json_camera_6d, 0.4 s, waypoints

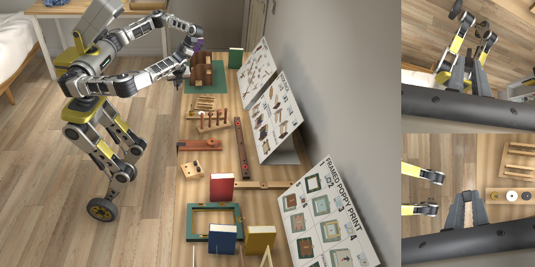R -120 -255 1616, -10 38 92, 98 -14 17, 13. L -121 -381 1742, -46 74 50, 23 64 -74, 13. Base. Camera 1068, 0 -76 -65
{"right": {"position": [-0.120, -0.255, 1.616], "rotation": [-0.192, -0.916, 0.352, 0.976, -0.141, 0.166], "gripper": 0.013}, "left": {"position": [-0.121, -0.381, 1.742], "rotation": [0.861, 0.225, 0.457, 0.226, 0.635, -0.739], "gripper": 0.013}, "base": [0.000, 0.000, 0.000]}

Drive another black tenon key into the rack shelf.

{"right": {"position": [-0.119, -0.255, 1.617], "rotation": [-0.192, -0.916, 0.353, 0.976, -0.140, 0.168], "gripper": 0.000}, "left": {"position": [-0.120, -0.381, 1.743], "rotation": [0.864, 0.229, 0.448, 0.217, 0.634, -0.742], "gripper": 0.000}, "base": [0.058, 0.005, 0.169]}
